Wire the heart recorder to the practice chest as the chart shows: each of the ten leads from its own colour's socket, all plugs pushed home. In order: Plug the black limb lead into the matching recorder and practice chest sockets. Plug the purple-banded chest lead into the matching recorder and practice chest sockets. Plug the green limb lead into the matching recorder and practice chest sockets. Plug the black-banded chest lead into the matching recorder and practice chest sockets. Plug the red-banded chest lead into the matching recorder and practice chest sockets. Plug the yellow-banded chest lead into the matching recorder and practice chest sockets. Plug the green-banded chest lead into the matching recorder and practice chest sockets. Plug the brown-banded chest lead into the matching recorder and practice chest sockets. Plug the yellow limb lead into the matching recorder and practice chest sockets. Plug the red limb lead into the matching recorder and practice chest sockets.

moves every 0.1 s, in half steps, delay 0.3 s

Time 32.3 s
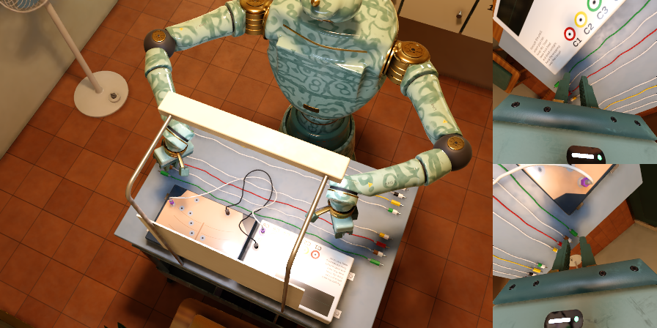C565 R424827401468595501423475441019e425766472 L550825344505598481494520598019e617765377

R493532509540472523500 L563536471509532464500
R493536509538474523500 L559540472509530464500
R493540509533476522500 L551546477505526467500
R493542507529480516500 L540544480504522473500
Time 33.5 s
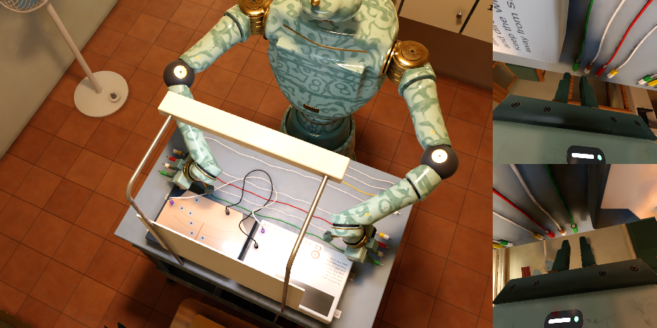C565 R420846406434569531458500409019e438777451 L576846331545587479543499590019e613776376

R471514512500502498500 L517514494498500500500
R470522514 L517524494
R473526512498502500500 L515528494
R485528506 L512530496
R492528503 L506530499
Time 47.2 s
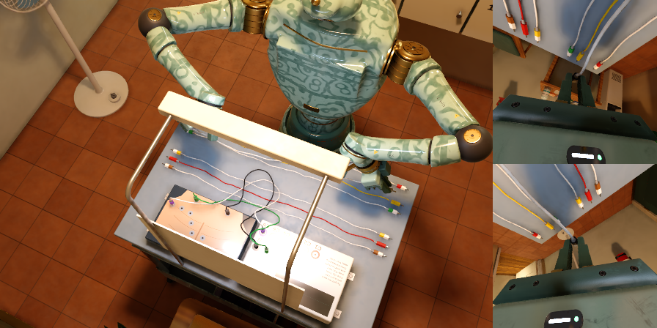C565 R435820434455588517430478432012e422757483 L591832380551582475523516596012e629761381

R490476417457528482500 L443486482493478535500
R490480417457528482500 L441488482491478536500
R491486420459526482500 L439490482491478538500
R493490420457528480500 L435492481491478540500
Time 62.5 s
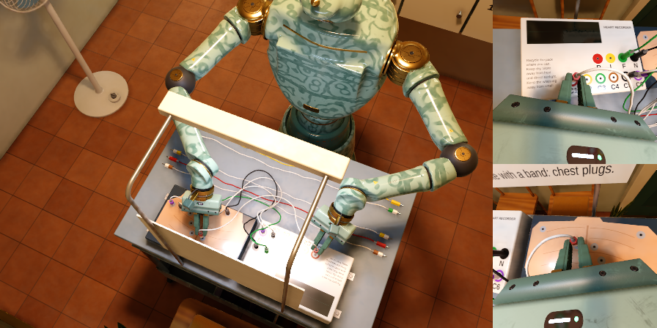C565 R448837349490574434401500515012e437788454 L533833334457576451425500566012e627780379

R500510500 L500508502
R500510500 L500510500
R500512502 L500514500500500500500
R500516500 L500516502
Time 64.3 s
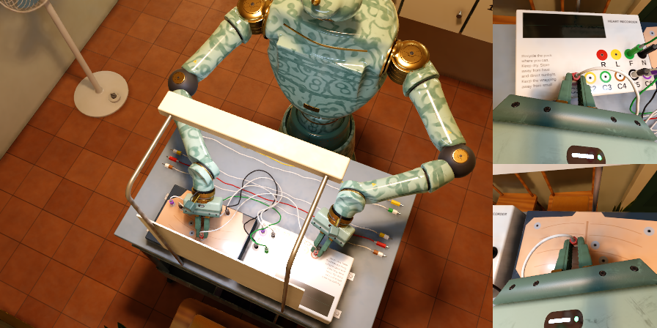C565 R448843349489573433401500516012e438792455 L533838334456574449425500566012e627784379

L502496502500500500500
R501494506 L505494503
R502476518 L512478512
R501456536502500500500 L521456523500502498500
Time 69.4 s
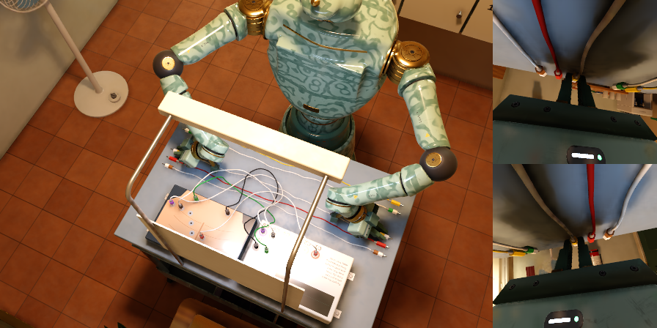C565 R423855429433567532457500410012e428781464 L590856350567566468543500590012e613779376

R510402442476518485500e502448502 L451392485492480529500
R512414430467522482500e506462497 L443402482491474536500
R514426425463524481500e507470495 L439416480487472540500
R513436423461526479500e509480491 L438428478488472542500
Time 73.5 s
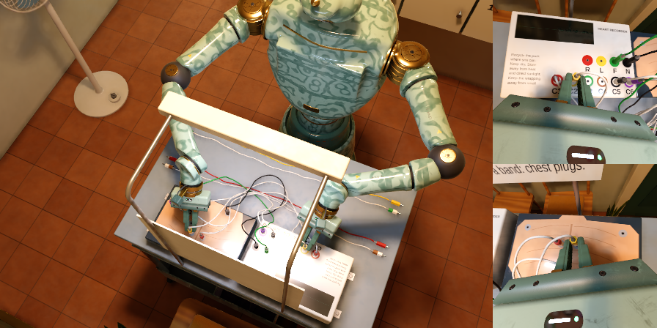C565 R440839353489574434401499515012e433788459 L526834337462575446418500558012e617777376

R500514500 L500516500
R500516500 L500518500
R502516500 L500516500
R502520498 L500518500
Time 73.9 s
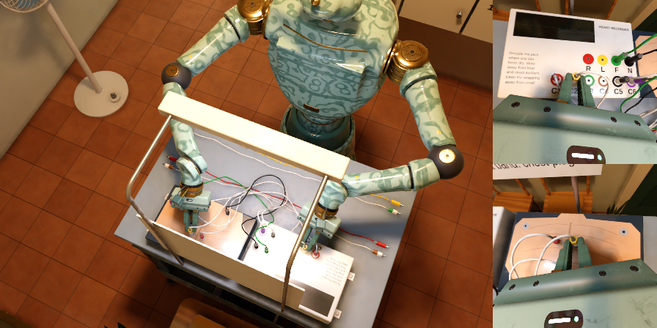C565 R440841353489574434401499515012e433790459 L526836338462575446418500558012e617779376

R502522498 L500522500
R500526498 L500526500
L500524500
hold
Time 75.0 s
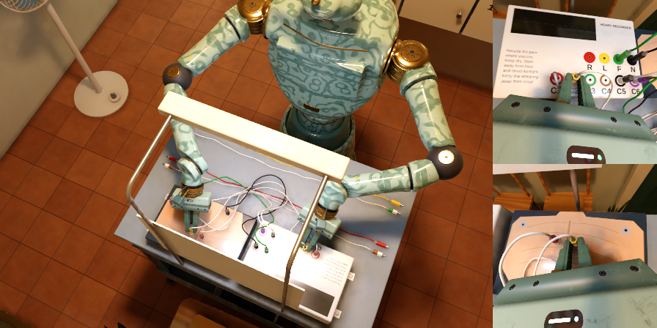C565 R440843353489573432401499515012e433791459 L526838338461574445418500558012e617781376

R500496502
R499492506 L503494504
R501478518 L510478513
R505460534502498500500 L522458525
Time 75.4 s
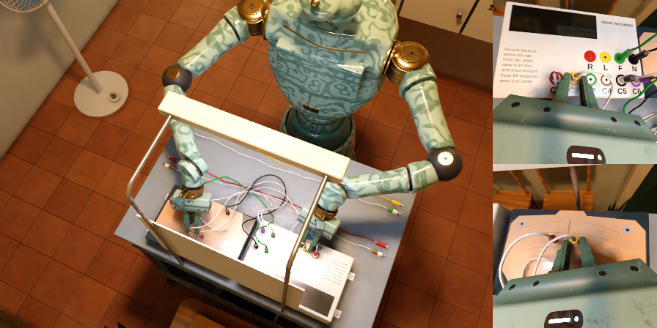C565 R440843353489574434401499515019e434791459 L526839338462575446418500558019e617780376

R505442564506494503500 L538442543501506494500
R507432590513490508500 L554438555506512483500
R506444600526484514500e466442549 L562448556510518472500
R504462598535478519500 L564464550513524464500
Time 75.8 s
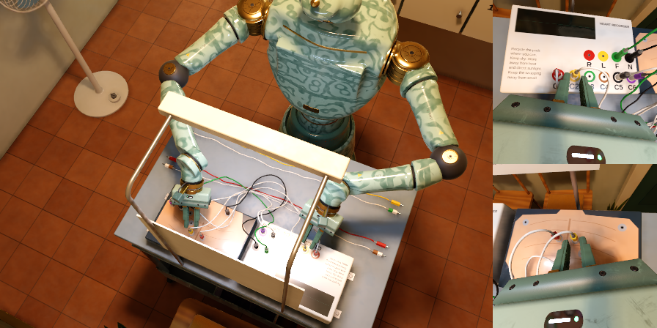C565 R441837358490575435401499514019e428786466 L529832342462576447419500558019e623776377

R501476591537474519500 L560482542513526460500
R500484587539474519500 L558490540512528458500
R500492583539476521500 L556494537514528458500
R499496581539476521500 L555500533514526458500
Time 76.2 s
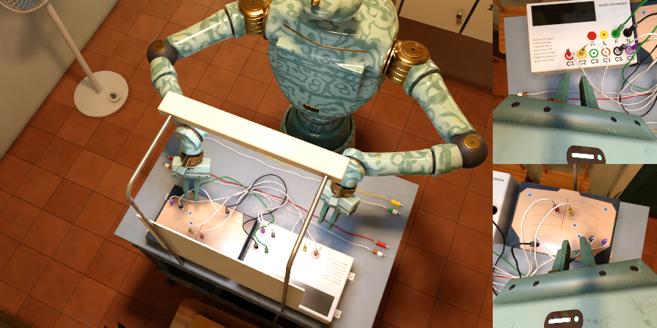C565 R442826380488585449401486499019e422775476 L543822352473586456430514570019e631766380

R501500579539474521500 L555506531512528458500
R498504575539474521500 L553510531512528458500
R496506573539476521500 L551512529514526458500
R498510571539476521500 L550514525514526458500
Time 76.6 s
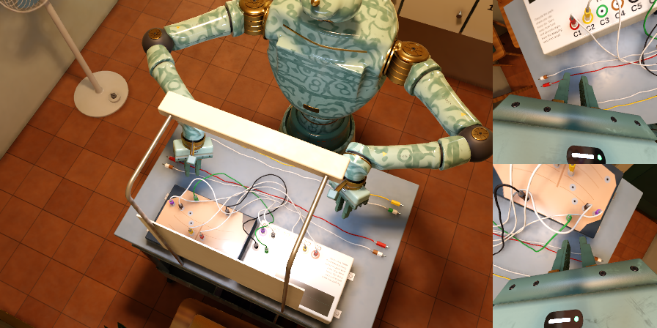C565 R442825396483594469405476478019e421771478 L554822359491594466450525583019e631762381

R498514569539476521500 L550516523512528458500
R497514567539476521500 L550518523512528458500
R498516569540474523500 L547522522512528458500
R495520565537474521500 L547526520512526458500
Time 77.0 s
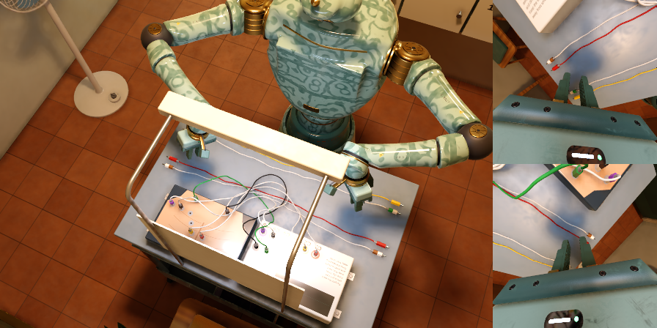C565 R442827413471596495418472450019e422765478 L567825365517595474481529594019e629759381

R495524563539476521500 L547528520512526458500
R495526563539476521500 L545530520510528458500
R494530559537476521500 L545534518511528460500
R494536557537476521500 L544538514513526460500
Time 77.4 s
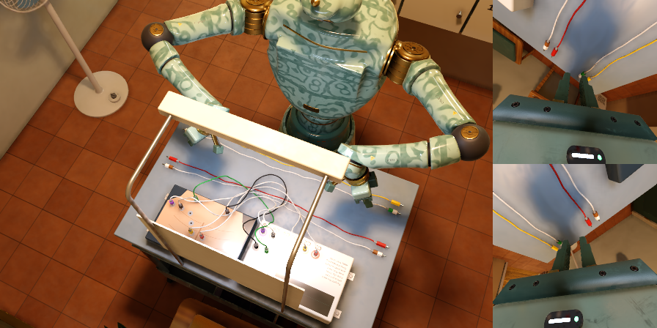C565 R441830426458590512432477431019e423764476 L576830369539589476506524597019e625758380

R495538547533478520500 L538540511511522464500
R493538537529482516500 L531540508508520471500
R494534527518488510500 L521538505505512481500
R496530517 L515532504503506492500
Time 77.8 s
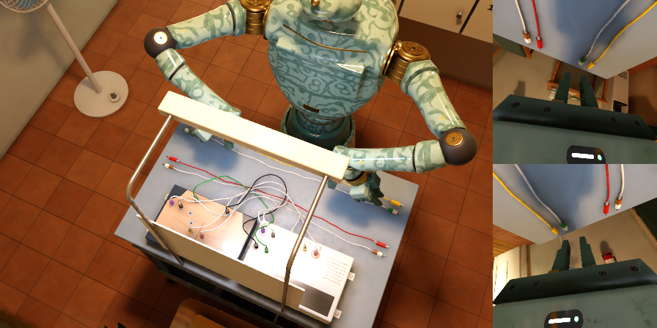C565 R440837440441576527449490414019e426764470 L587838373559576472532510594019e617761378

R497520508502500500500 L508518501500502498500
L502508502
R500502500500500500500 L500502502
hold
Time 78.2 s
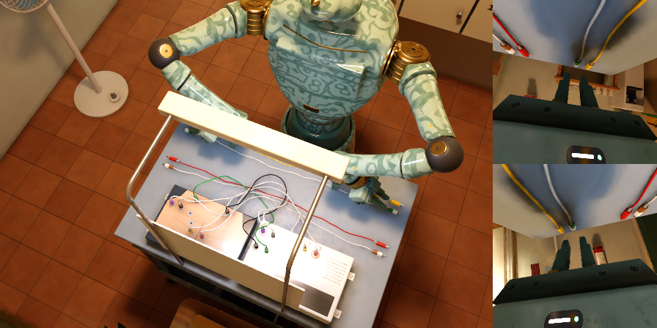C565 R439845446432567531458499409019e428769465 L592846374567567468543500590019e612767376

hold
hold
R483508510 L519510493
R466520517 L539520487
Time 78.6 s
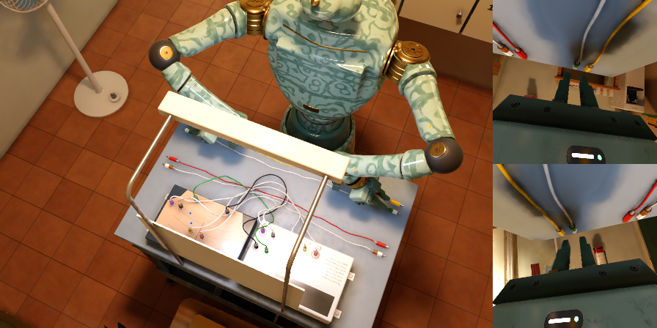C565 R439846446433567531458500409019e428770465 L592847374567567468543500590019e612767376

R470528514500502500500 L535528487
R481532511 L523534493
R493530505 L512532496
R498522502 L504522499
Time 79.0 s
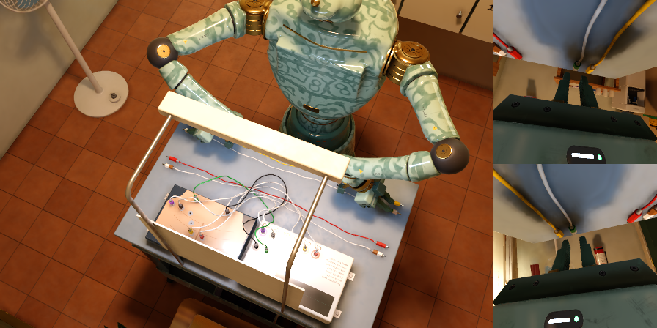C565 R434850449433567532457500410019e425773470 L598851371567567468543500590019e618771377

R500512502 L500512502
L500502500500500500500
hold
hold
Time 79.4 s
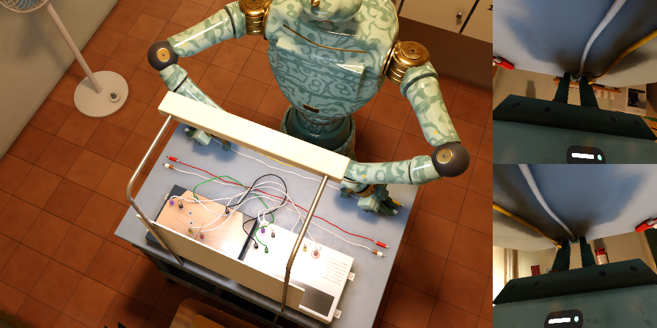C565 R432855449433567532457500410019e425777470 L599856371567567468543500590019e619775377

R502498500500500500481 L500500500500500500481
hold
R500500500
hold
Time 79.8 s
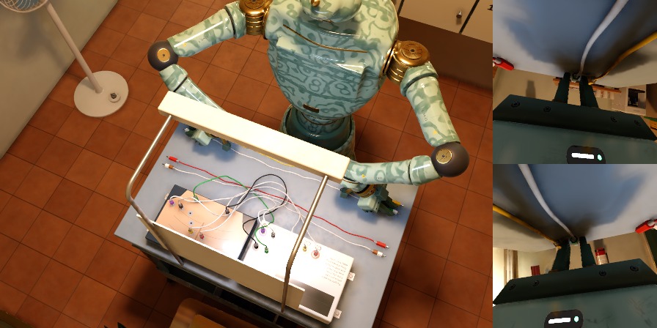C565 R432855449433567532457500410013e425777470 L599856371567567468542500591012e619775377

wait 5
R498500500
hold
hold
R500500500
R500496500 L500496500
R499478496 L496472499
R501452492e497470506 L492444497500498502500
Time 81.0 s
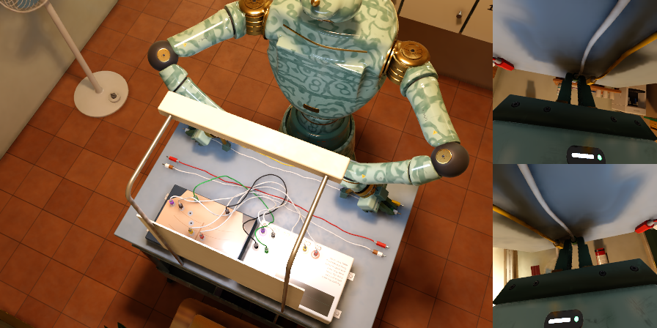C565 R432855449433567532457500410012e425777470 L599856371567567468542500591012e619775377

R502424473493506495500 L477416491497494508500
R502408453485512492500 L457396484494488517500
R503406435474516487500 L440394476494480527500e514430514
R505414421467522482500 L431404467491474536500
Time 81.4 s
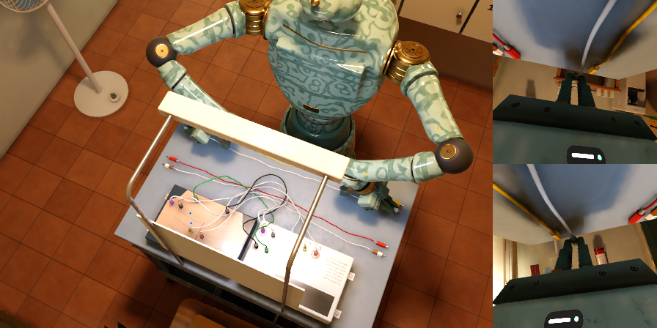C565 R432845446435569531456498410012e424770472 L597845369566569469541502591012e620766377

R504426417465524481500 L426418464487472540500
R504434413461526479500 L422428462488472542500
R504446417461524479500 L424440464488474542500
R504454417461524479500 L424448464486474544500
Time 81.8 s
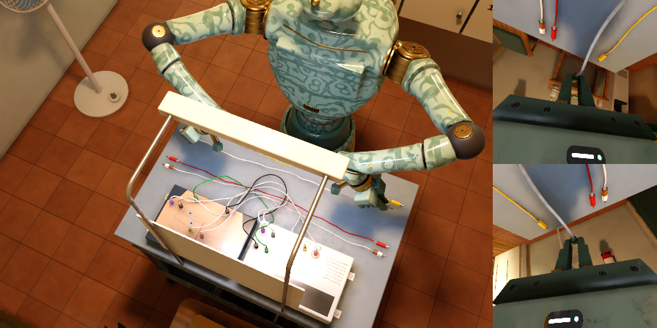C565 R433826429448582523441485421012e424760474 L582824363551582475521517596012e622753380

R504462417461526479500 L424456464486472544500
R505470419461524479500 L427464466488472542500
R505476419459524480500 L429470466486472542500
R503480423461524479500 L431478465486472542500
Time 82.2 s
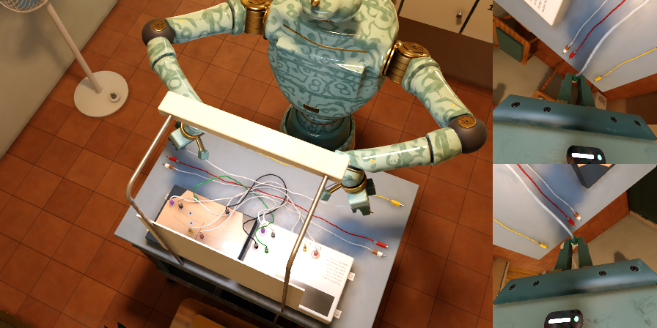C565 R434815410465593505424475440012e425758473 L565812355528593476493527596012e620750381

R505484423461526479500 L432484465486472544500
R506490424459526480500 L433488467486472544500
R504498427459524480500 L435494469486472544500
R502502429461524479500 L435500469486472542500
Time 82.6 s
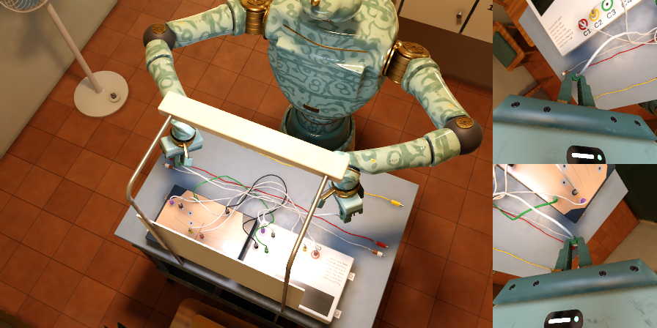C565 R434811395477596485412473461012e426760472 L550807348506596472467529590012e618750381

R505508433461526479500 L437506468486472542500
R507516432459526480500 L437514470486472544500
R507526434459524480500 L440524472486472544500
R508536438461524481500 L442534474485474540500
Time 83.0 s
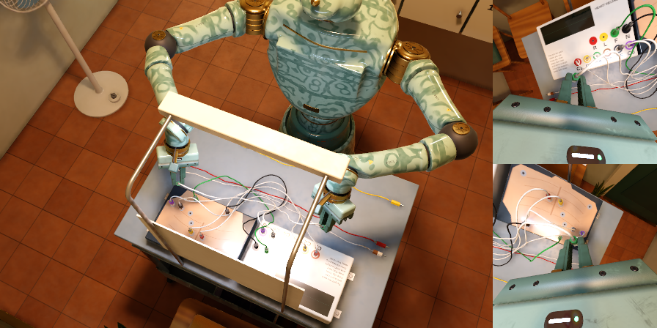C565 R435810376487590458402482490012e426767469 L534805341480590460437519575012e616755379

R508554444469520484500 L445552479488480532500
R509572452480512489500 L452570487493486521500
R510578472489506495500 L470576502495494511500
R513574494 L488574518
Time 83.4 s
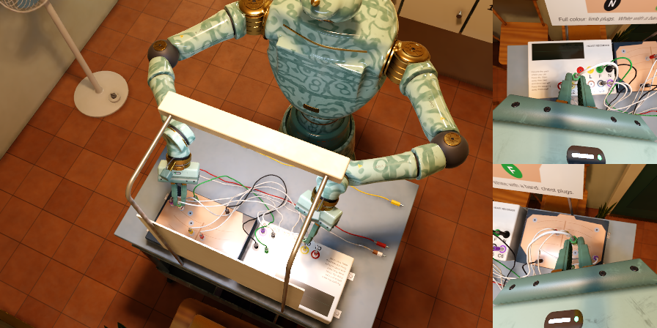C565 R435816364489578438401494510012e426774468 L522811336465579449422505562012e614761377

R514558510 L502560526
R512540516 L508540527
R506524515 L509522521
R503512510 L508512513
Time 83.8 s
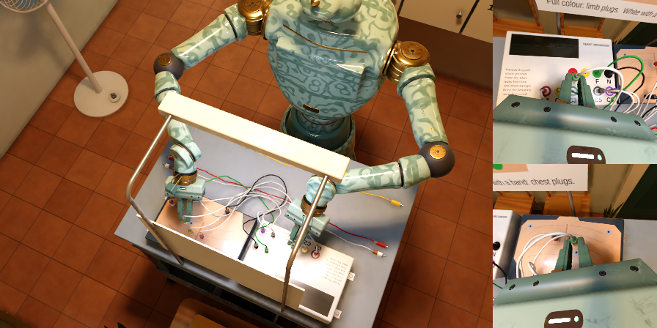C565 R437832358489574434401498514012e428784465 L516827337462575446419501558012e609771375

R503506506 L505506507
hold
hold
hold
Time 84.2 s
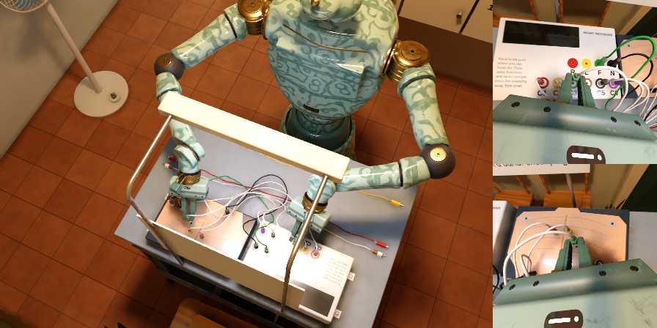C565 R439836361489574434401498514012e428787467 L518831341461575446419501559012e610775375

hold
L500502502
R502504502 L499506504
R502506502 L499508506
R502508502 L501510504
R502508500 L500510502
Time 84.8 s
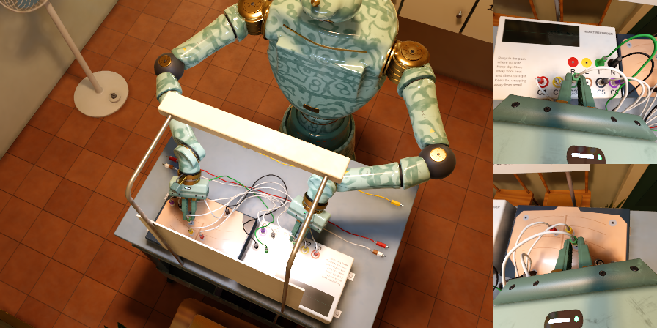C565 R439836361489574434401498514012e428787467 L518831341462575446419501559012e610775375

R500510500 L500510500
R500510500 L500510500
R500510502 L500510502
R500510502 L500512502
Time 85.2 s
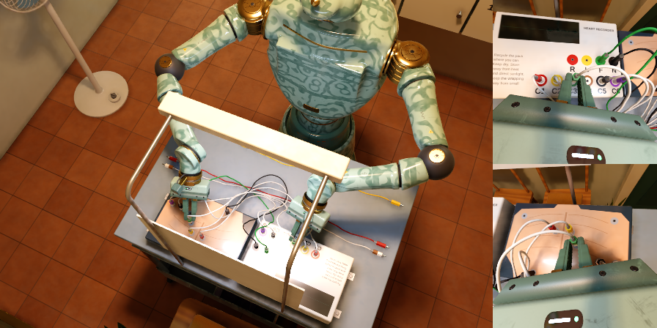C565 R439839361489574434401498514012e428788467 L518834342462575446419501559012e610776375

R500514500 L500516500
R500516500 L500516500
R500518500 L500516500
R500518500 L500518500
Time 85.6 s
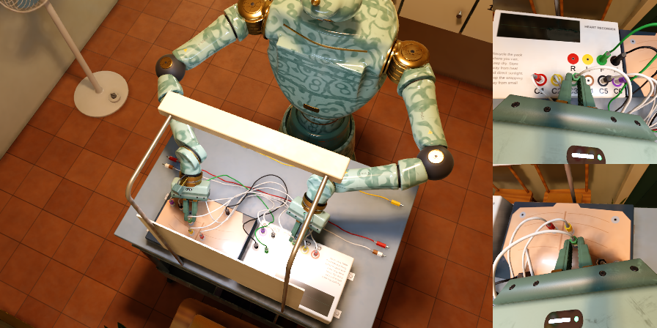C565 R439840361489574433401498514012e428789467 L518836341462574445419501558012e610778375

R500522500 L498522500
R500526500 L498526500
R500528500 L498526500
hold
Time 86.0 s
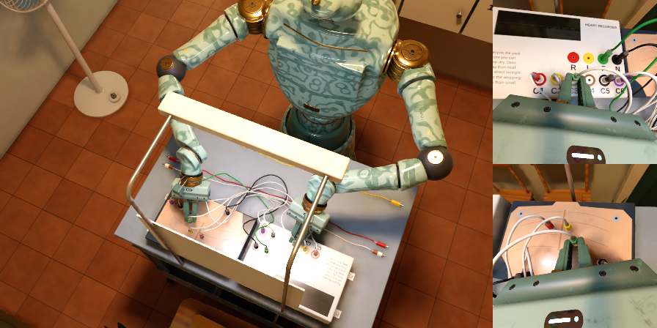C565 R439842361489573432401498514012e428790467 L518837341461574445419501558012e610779375

L498520500504500497500
hold
hold
hold
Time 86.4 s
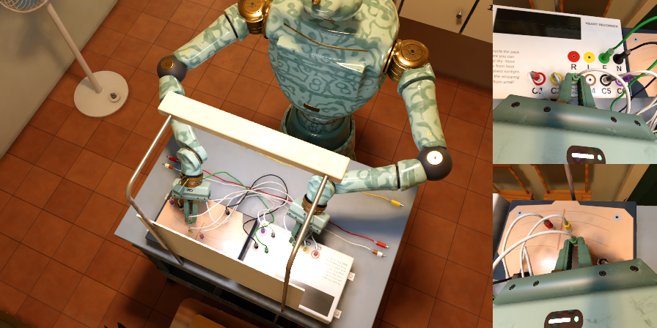C565 R439843361489572432401498514012e428791467 L518838341461573445419501558012e609780375

R500512500 L500512502
R500504502506500499510 L500504502504500497510
R500502502504500499507 L500502502504500497507
L498496500
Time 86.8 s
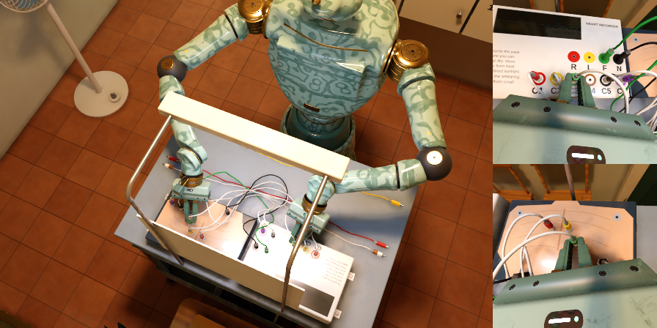C565 R439843361489573432401498514012e428791467 L518838341461574444419501558012e610780375

hold
R501496504 L502496502
R502480516 L510480511
R502456532502498500500 L521458523500502500500
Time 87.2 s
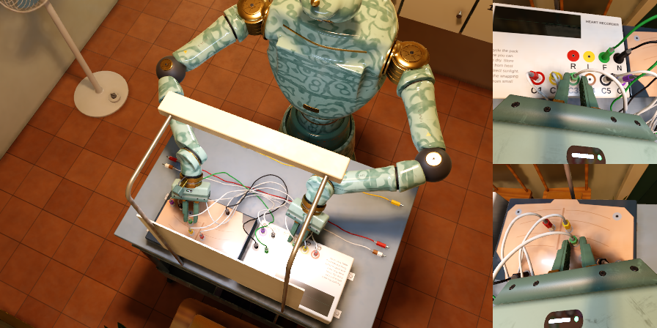C565 R439843361489574433401498514019e428791467 L518838342462575446419501558019e609779375

R502436554509494505500e473454536 L541440533503506492500e539450505
R498430571518488510500e472444542 L557434534505512481500
R494444570526482514500e482446529 L562446528510520470500
R490464560533478518500 L557468518513526462500
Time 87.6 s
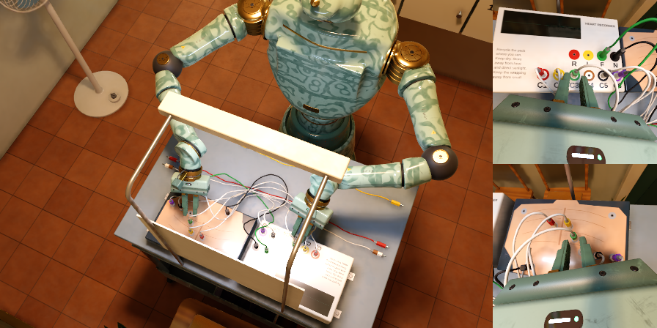C565 R439836366490575434401498513019e426788470 L521832345462575446419501559019e612777376

R489480552537476519500 L554484509512528458500
R489486548539474521500 L551490505512528458500
R488492544537474519500 L549496503512528458500
R488494542537476519500 L548500499512528458500
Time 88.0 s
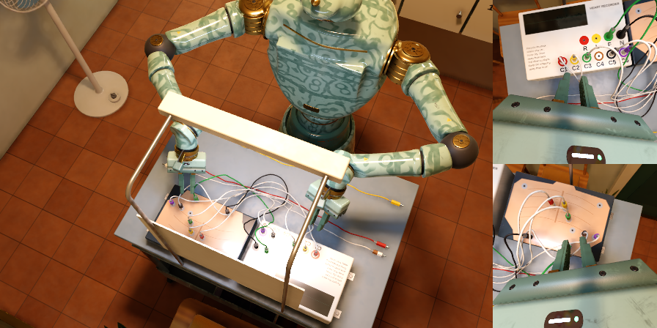C565 R438825382488587452402483494019e422775477 L536822349476587457435518574019e621763378

R487500538537476521500 L546506498512528458500
R487504536537476521500 L546508498512528458500
R485506536537476519500 L544512496510526458500
R485508536537476519500 L544514494510526458500
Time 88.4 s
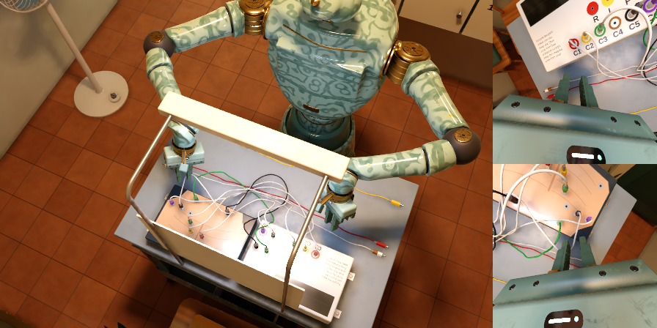C565 R435824390483594472407475473019e423771474 L545822349494594466456528586019e621760378

R486512532537476521500 L543516492510528458500
R486514530537476521500 L541518490511528460500
R486516530535476521500 L543522490511526460500
R486520528535476519500 L541524492510526458500
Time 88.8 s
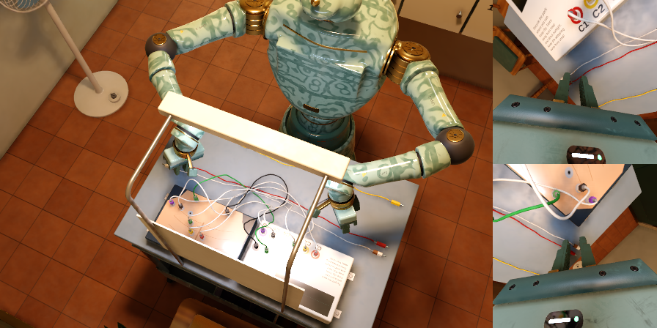C565 R432826398472596495419473449019e425768470 L555825348517594472485530594019e616758378

R484522529535476519500 L539526490510528458500
R484526527535476519500 L539528489511526460500
R485530524535476519500 L539534489511526460500
R485534524535478519500 L537538489509526460500
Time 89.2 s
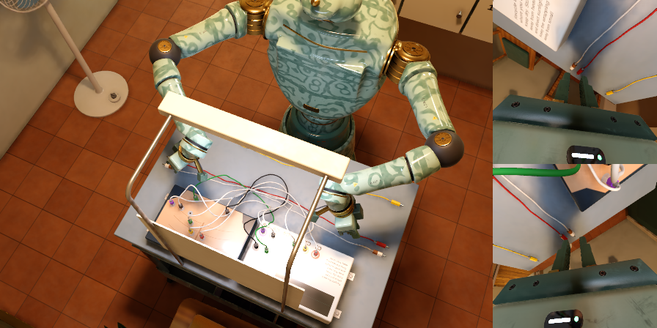C565 R428831405455588516436481425019e430768463 L565831345543586473518521596019e609761377

R485538522531480518500 L533540489507524465500
R486538518527482516500 L527540490508522469500
R490536514516488510500 L521536493505514481500
R493530507506494503500 L513530494501506492500
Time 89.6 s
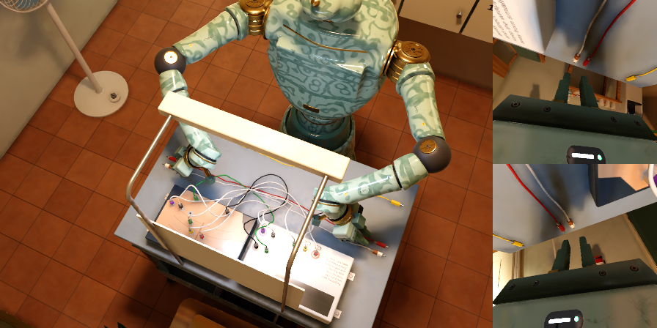C565 R425838410442576528451494413019e432770458 L573839342560574468539508592019e604765376

R497518505 L508518499
L502508502
R500500502
hold
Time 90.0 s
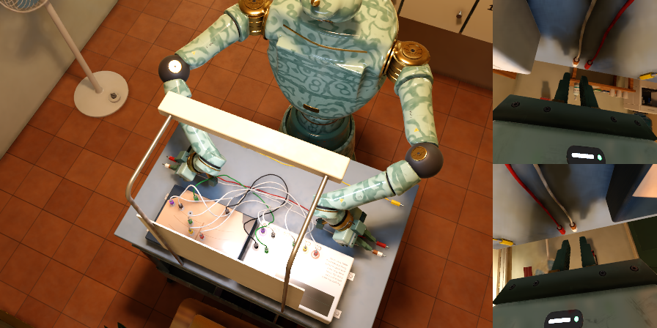C565 R423845412435570531458501409019e434776456 L577847340566567465547500588019e601772375

R500500500
hold
R498500502500500502500 L504500497
R481508511501498504500 L519510489
R464520517501496506500 L532522483
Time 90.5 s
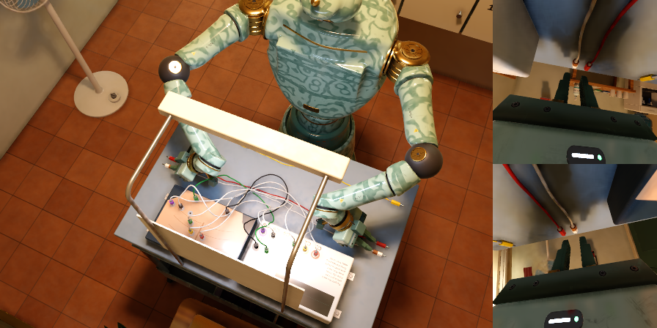C565 R423846412435570531458500409019e434777456 L577847341566567465547500588019e601773375

R468532515501496504500 L528530484500502500500
R481536509501498504500 L517534490
R490530503 L507530495
R498524502 L504522499
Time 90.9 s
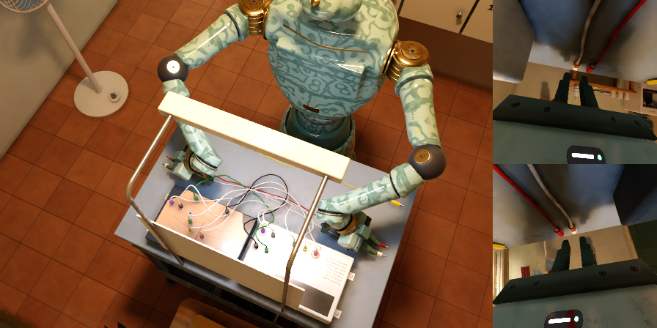C565 R417850415432568530460500409019e432780458 L582852337565567465548500588019e605776375

R500512502500498500500 L502510502
L500502502
hold
R500500500500500500481 L500498500500500500481
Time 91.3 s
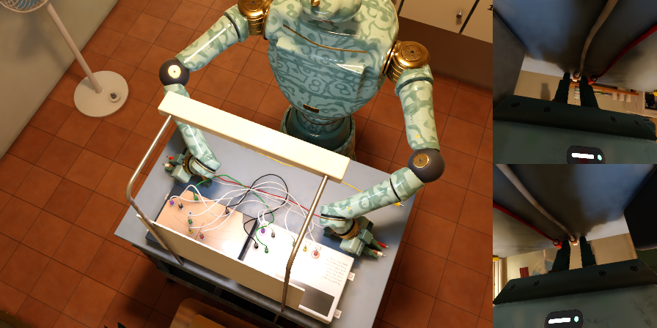C565 R416856415431566530460500408019e433784458 L583857337565567464548500588019e605780375

hold
hold
L500500502
R500498502
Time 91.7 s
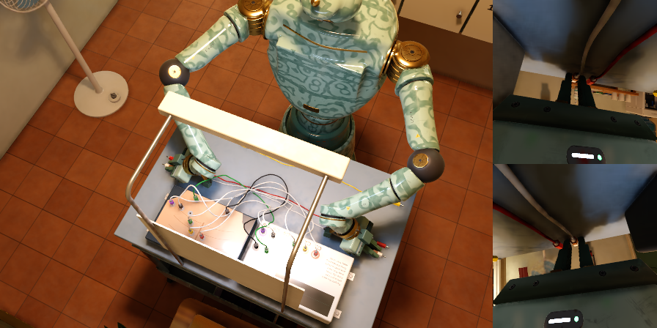C565 R416856415431566530460500408013e433784458 L583857336565567464548500588012e605780375

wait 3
R502476498 L498472500
R503448495498502498500 L492440501500500502500
R506420487492508497500 L478410503497494510500
R511406474483516494500 L462394503495486519500
